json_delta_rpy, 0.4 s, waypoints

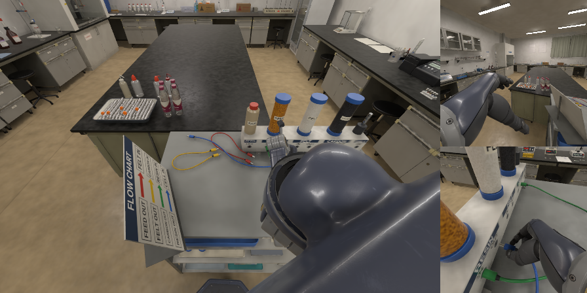R 309 -680 46, 47 -30 -83, -70 -70 -14, 3, tips 16 33 125, 16 58 126, 7 45 63, -10 43 56, -22 42 51. L 261 441 452, 36 -71 -61, -86 0 -50, 96, tips 15 12 123, 21 -106 124, 4 -106 125, -13 -107 122, -28 -104 102. Base. Head -42 46. Camera 91 -54 693, 51 -47 -72, -68 -74 0

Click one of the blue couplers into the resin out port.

{"right": {"position": {"x": 7.8, "y": -7.3, "z": 0.4}, "grip": 0.00, "thumb": {"thumb_x": 1.0, "thumb_y": 14.2, "thumb_z": -4.2}, "index": {"index_x": 2.5, "index_y": -15.2, "index_z": -5.2}, "middle": {"middle_x": 0.0, "middle_y": 0.1, "middle_z": 0.0}, "ring": {"ring_x": -0.1, "ring_y": 0.3, "ring_z": -0.1}, "little": {"little_x": 0.4, "little_y": 0.0, "little_z": -0.1}}, "left": {"position": {"x": 0.0, "y": 0.2, "z": -0.1}, "rotation": {"roll": -0.1, "pitch": 0.0, "yaw": 0.0}}, "head": {"pan": 0.1, "tilt": 0.0}}
